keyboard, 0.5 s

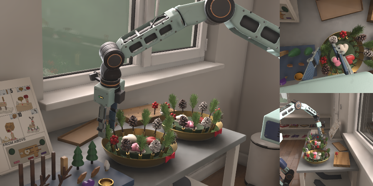R -88 469 1169, -5 96 29, 48 -23 85, 49. Base. Camera 596, 2 28 96, 100 -6 0

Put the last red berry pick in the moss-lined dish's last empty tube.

> d1 r80 w10 k1 e10 j1 x10
